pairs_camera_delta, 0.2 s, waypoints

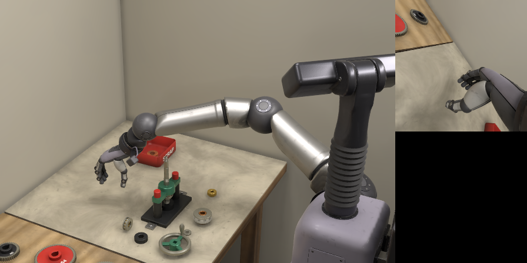R -225 132 1661, -1 88 48, -94 -17 28, 46, tips 13 10 105, 18 69 105, 3 68 105, -10 70 102. Base. Camera 1848, 1 -88 -48

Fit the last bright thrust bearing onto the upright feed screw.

position x=+7 y=+2 z=-22 grip=+12 thumb thumb_x=+0 thumb_y=-6 thumb_z=+0 index index_x=+0 index_y=+6 index_z=+0 middle middle_x=+0 middle_y=+6 middle_z=+0 ring ring_x=+0 ring_y=+5 ring_z=+0 | base forward=+0 left=+0 turn_left=+0.0
